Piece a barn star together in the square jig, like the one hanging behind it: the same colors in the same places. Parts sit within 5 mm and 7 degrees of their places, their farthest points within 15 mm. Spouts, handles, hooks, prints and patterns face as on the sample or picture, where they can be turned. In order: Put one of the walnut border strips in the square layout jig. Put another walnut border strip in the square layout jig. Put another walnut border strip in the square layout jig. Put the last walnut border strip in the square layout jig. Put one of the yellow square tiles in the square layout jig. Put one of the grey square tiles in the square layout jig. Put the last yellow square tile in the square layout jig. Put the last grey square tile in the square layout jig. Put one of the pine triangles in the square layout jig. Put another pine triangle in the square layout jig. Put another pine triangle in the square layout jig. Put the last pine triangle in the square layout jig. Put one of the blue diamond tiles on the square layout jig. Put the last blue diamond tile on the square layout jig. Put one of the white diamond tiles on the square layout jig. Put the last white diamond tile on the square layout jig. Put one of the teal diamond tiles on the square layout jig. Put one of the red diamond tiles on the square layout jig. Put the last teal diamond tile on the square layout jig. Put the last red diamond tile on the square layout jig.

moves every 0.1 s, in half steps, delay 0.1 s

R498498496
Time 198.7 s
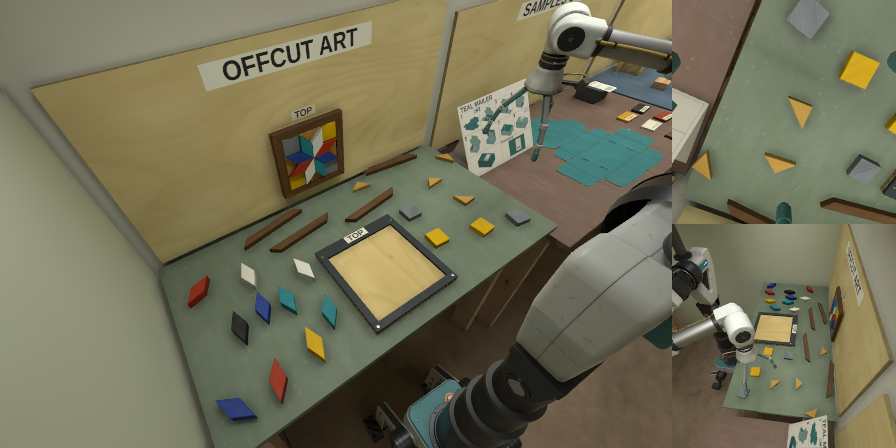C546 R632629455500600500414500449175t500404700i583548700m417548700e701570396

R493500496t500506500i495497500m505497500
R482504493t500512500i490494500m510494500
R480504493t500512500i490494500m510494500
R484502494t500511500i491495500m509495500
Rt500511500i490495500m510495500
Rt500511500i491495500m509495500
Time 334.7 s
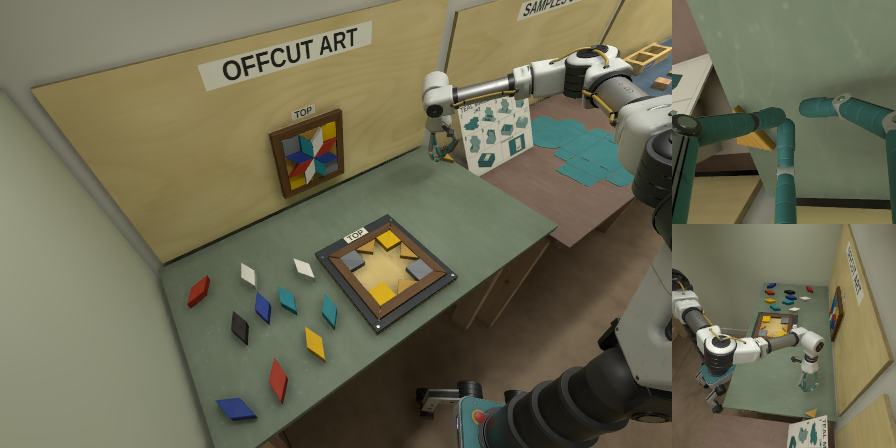C546 R595673506528595517407522529007t500495700i517510700m497504700e648579442

R555536617513524503500i496497500
R548546597511520502500i496498500e424528508
R535546570509516502500i495498500
R520530544507510501500i496498500
Ri496497500
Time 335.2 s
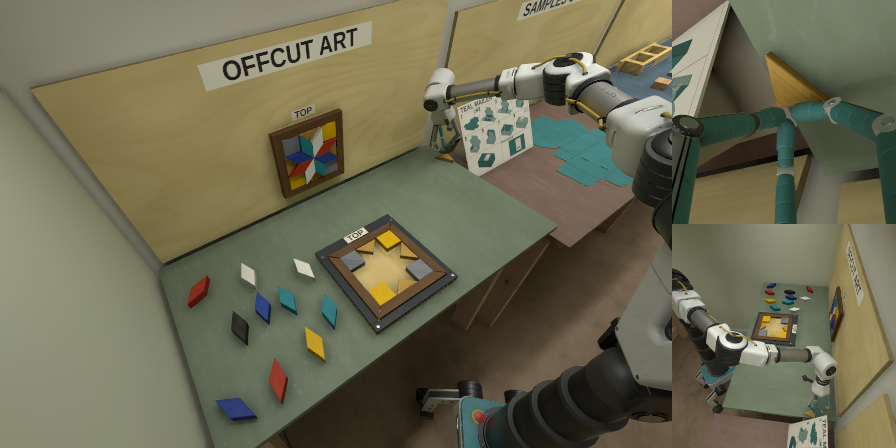C546 R604681526529594518412519543002t500495700i511506700m496504700e638582442

Ri496497500
Ri496497500
Ri495497500
Rt500505498i496498498m504496498
R502498494t500507497i494497497m507494497
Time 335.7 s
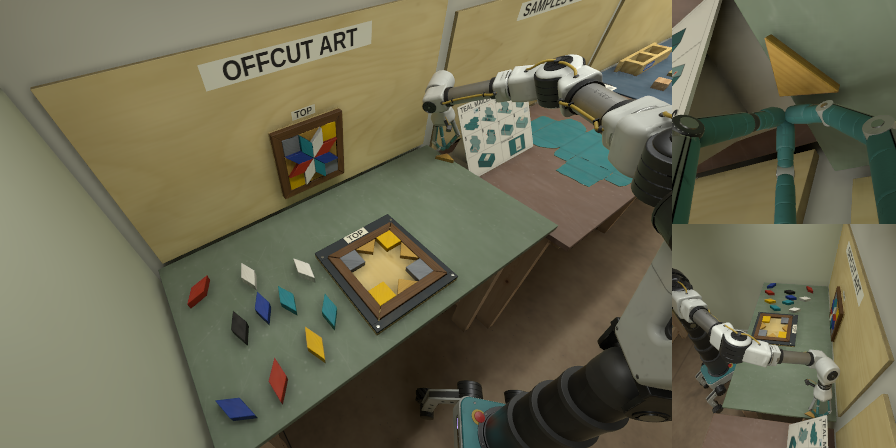C546 R605683529529594519413518546000t500495700i507503700m496504700e635583443

R505510494i494497497
R510520495
R511526496
R511524496
R508514491
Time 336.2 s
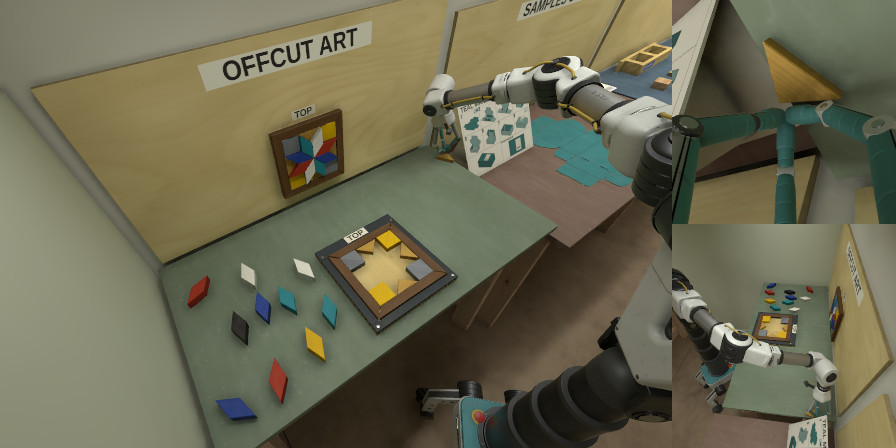C546 R607686529529594519413518546000t500496700i506503700m496504700e635584442

R506506481m506495497
R505498464
R506498447
R507498434t500505498
R506498429
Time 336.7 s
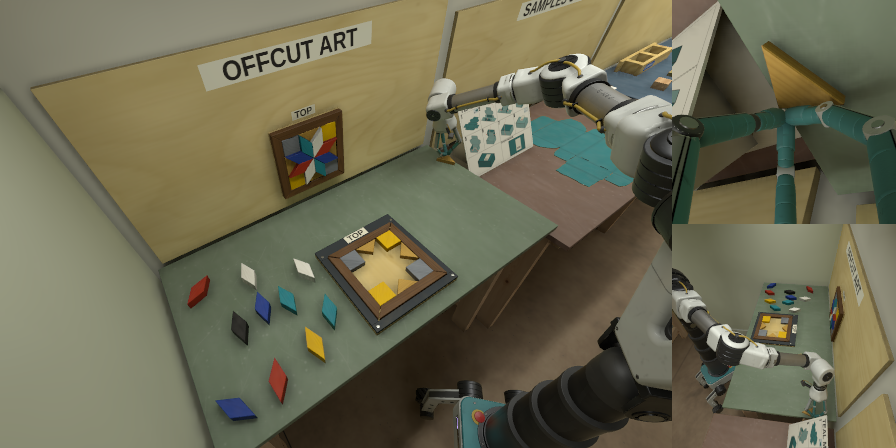C546 R607688524529594519413517546000t500496700i506504699m496504700e639583442

R506498429
R505498433
R505498446
R504496461
Rm506496497
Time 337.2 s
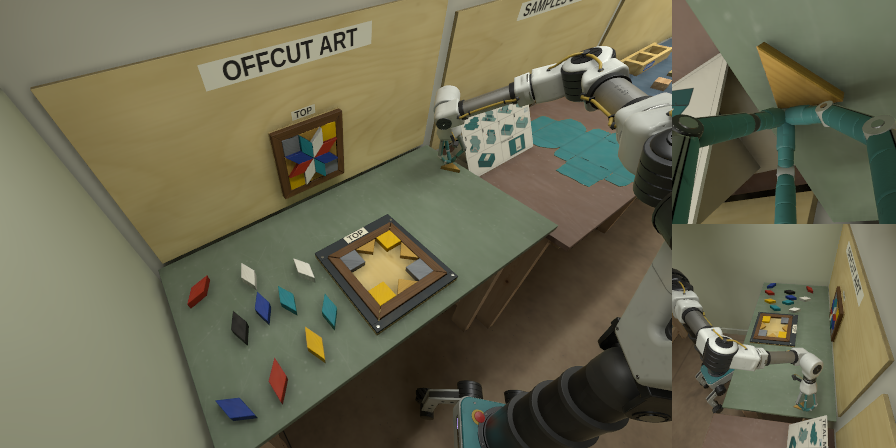C546 R608688512529594519413517546000t500496700i506503700m496504700e650579441

Rt500505498
hold
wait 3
R501490498
R502480501
R502468501499496504500t500504498
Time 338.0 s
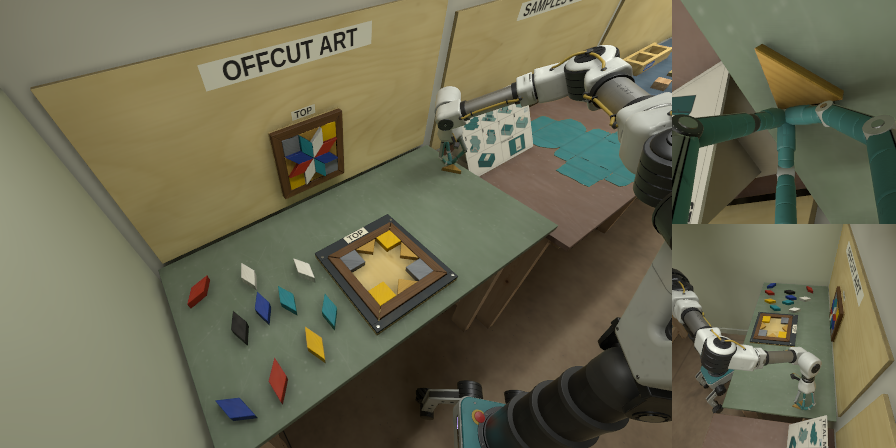C546 R608688511529594519413518546000t500496700i506503700m496504700e651578441

R503458497498490506500m505496498
R505444488492478509500t500497499i500500499m499500499
R509434484488468514500t500486500i509506500m488506500
R509442481484460515500t500478500i515509500m481511500e557492486
R509458481481456516500i515509500m483510500e546498487
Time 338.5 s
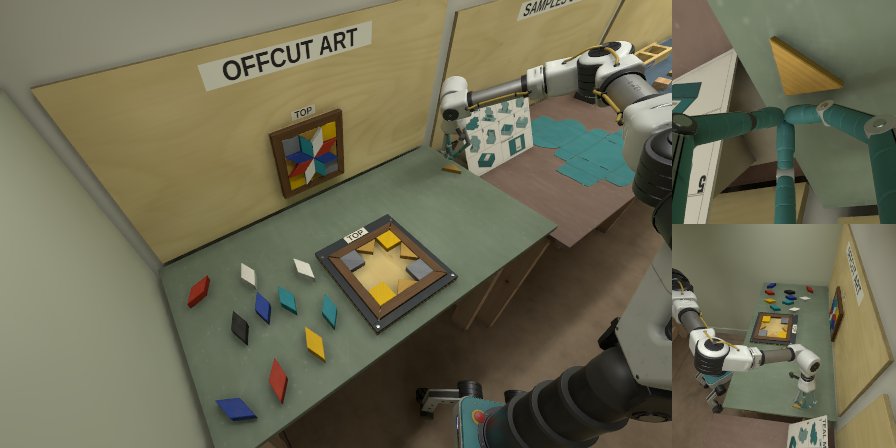C546 R608679510521596518407514534013t500486699i511506699m490507700e661575439

R506484481480456514500m490505500e533506489
R504502483480456514500i503502500m497501500
R506522484480456511500
R506532484480456511500t500501500m500499500
R505534485482464508500
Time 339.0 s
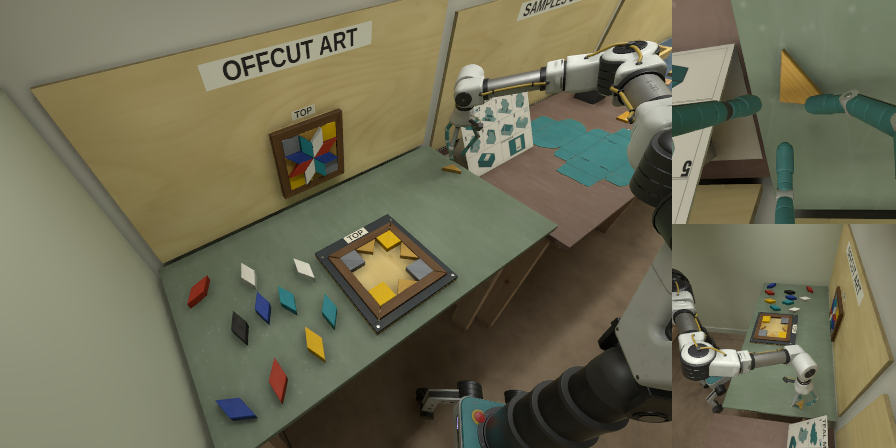C546 R608677507509599510400508506041t500472699i523513699m477514700e666575437

R502528489489474506500m501499500
R502516491495486503500
hold
hold
hold
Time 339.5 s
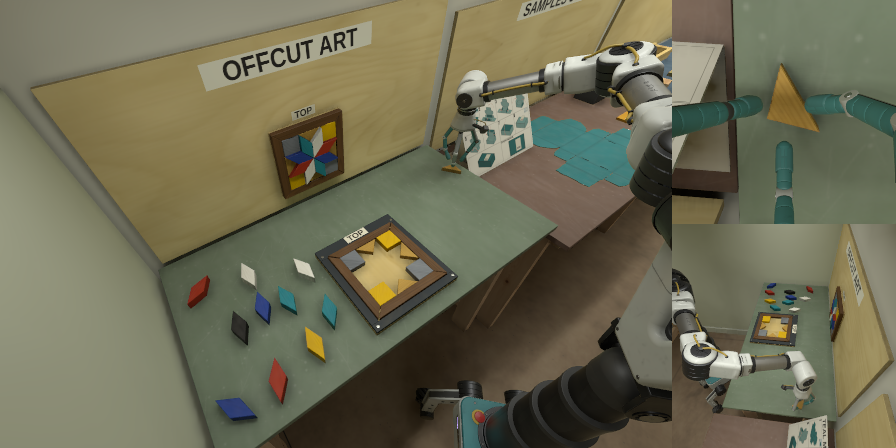C546 R609682504504600503401504487039t500473699i523513699m477513700e665576438

hold
hold
hold
R500496494
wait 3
R500510497
R501522498
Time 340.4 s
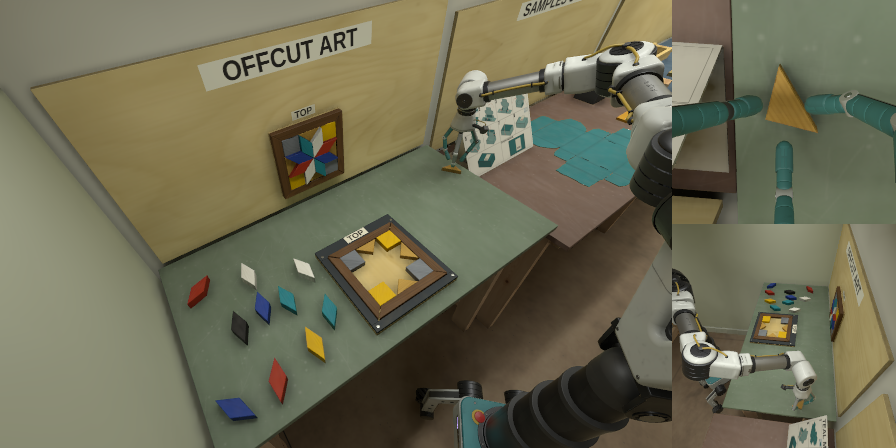C546 R609682504504600503401504487039t500473699i523513699m477513700e665576437

R501534498
R501536498t500502500i498499500m502498500
R501530498500500500500t500507500i496498500m504497500
R500522497t500504500i496498500m504497500
R501512496t500504500i496498500m505498500
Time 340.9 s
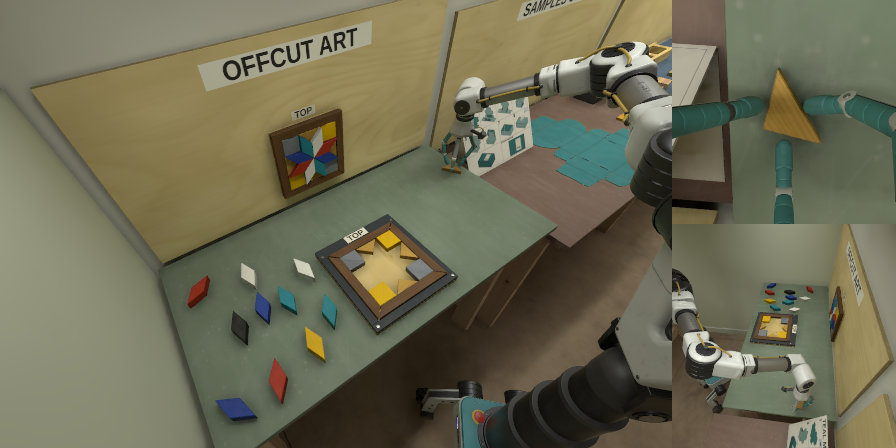C546 R608689505504600503401504487035t500476699i521512699m479512700e662576438

Rt500499500i496498500m504498500
Rt500502500i497498499m504498499
Rt500504499i495497498m505497498
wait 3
R501494496
R501482496
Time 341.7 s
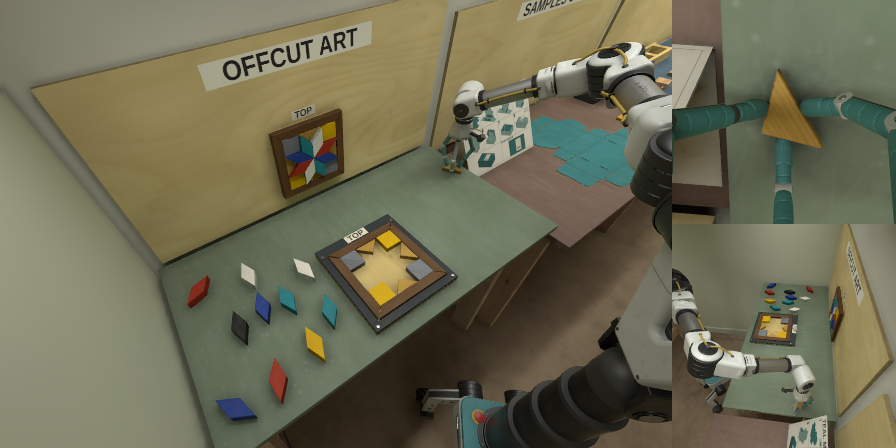C546 R608690504504600503401504487029t500479699i519511699m482510699e661577439

R500466494
R493450486
R485440474500502500500
R467430450500506500500
R451426426500510500500
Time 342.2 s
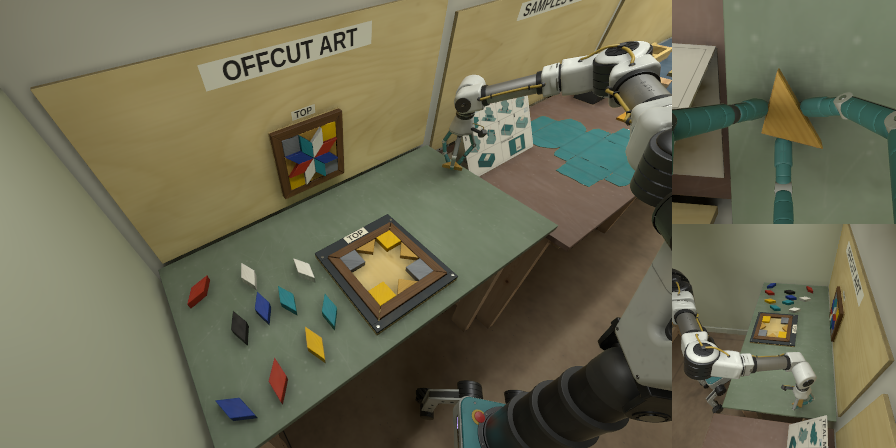C546 R608684503504600503401504488029t500479699i519511699m482510699e664576438

R435442404500512500500e514502496
R426462390498514499500
R419482385497514500500
R416492383497516500500
R415496381499516502500
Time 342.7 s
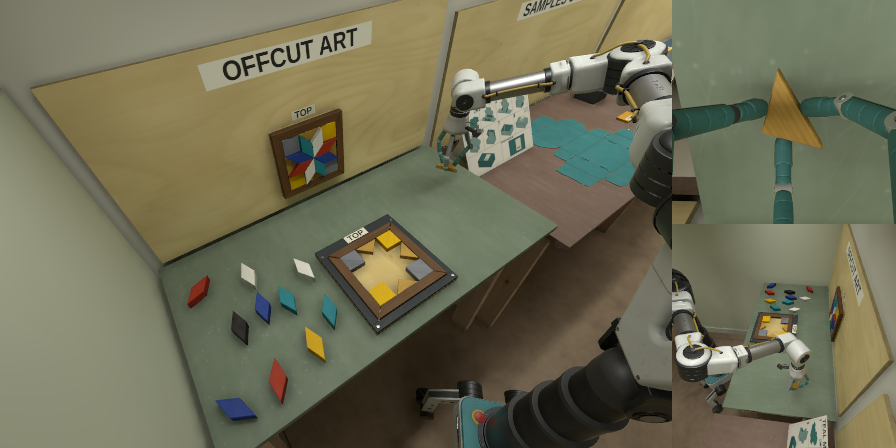C546 R593674483504600502400504497029t500479699i519511699m482510699e667575437

R416498380500516500500
R416498380500516500500
R416498380500516500500
R416496380499516502500
R416496380499516502500
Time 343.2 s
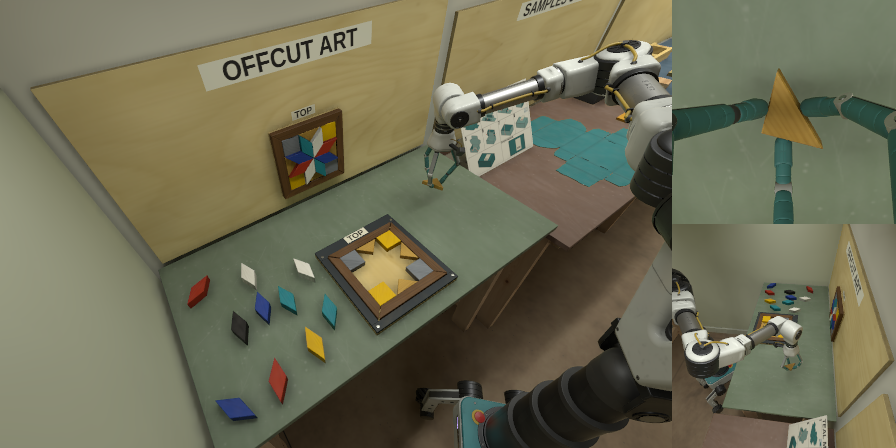C546 R578674462504600502400504507029t500479699i519511699m482510699e661575439

R419498380499516502500
R419498380500516500500
R418498381500516500500
R416496380499514502500i496496499
R418498381497516500500
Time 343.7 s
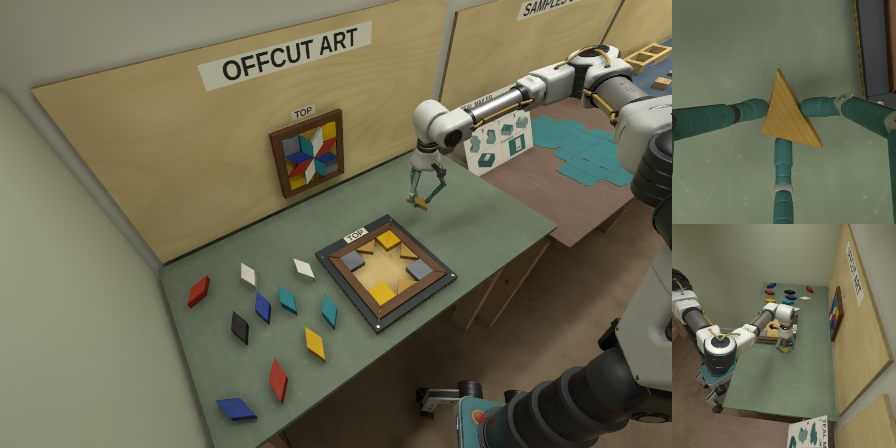C546 R561674438504600502402504518029t500479699i519511699m482510699e647578442

R416498380497516500500e398518504
R418496381499516502500e392512499
R418496381500516500500
R418496381500514500500
R419496380500516500500
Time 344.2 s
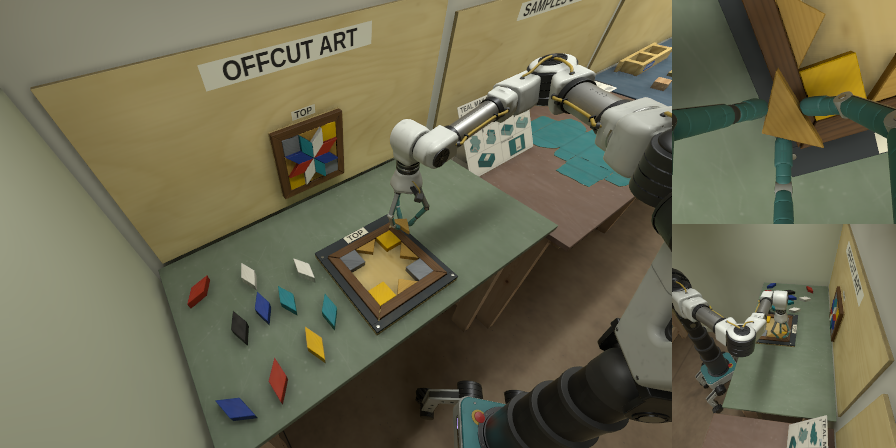C546 R543674412504600501405504530029t500479699i519510699m482510699e621582442

R418498381499516502500
R418502381499516502500
R419514382499514502500
R424526386499514502500e388524456
R438530409502512501500i495498498
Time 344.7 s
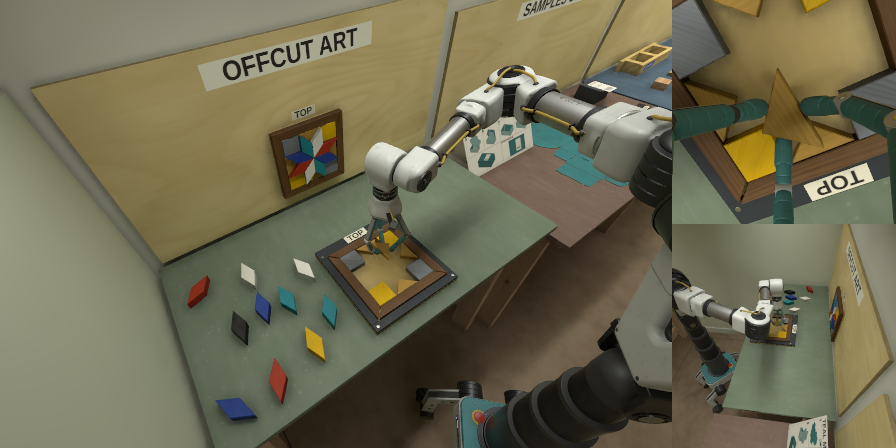C546 R526676388505600500408504540029t500479699i519510699m482510699e597587435

R457528436
R478516465
R493508483499502502500
hold
hold
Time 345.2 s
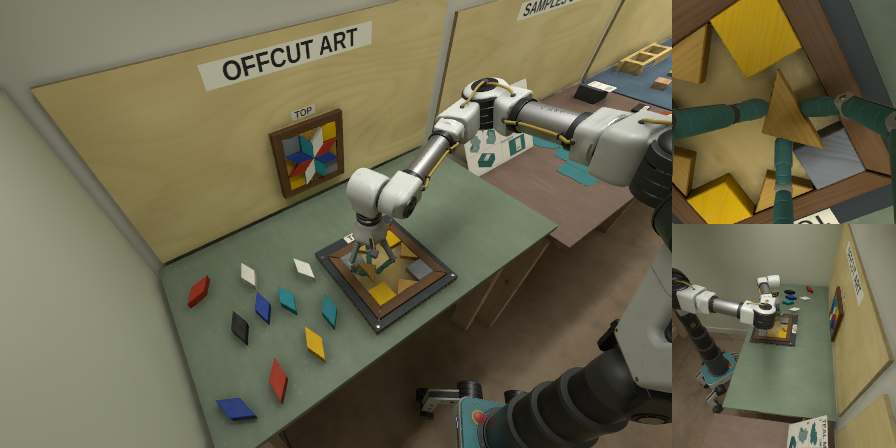C546 R519680378504600500410504544029t500479699i519511699m482510699e589589431

hold
hold
hold
R503498500
hold
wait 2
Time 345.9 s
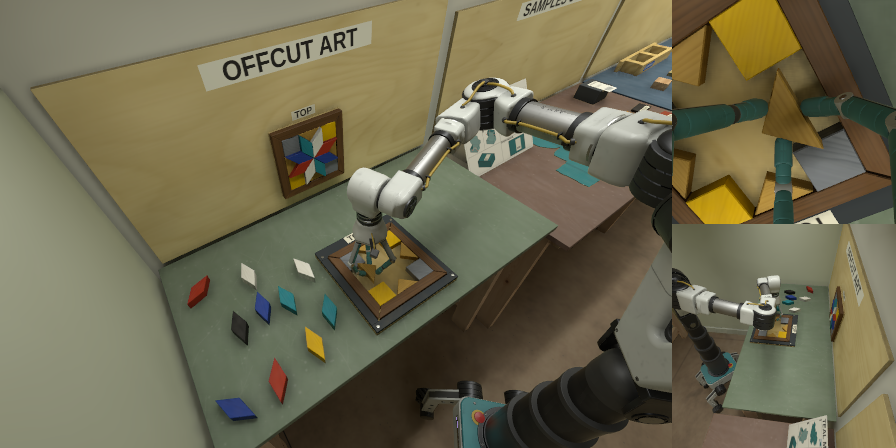C546 R519680378504600499410504544029t500479699i519511699m482510699e589589431

hold
R506508500501502498500
R509520502
R510530504
R507532504
R506526502
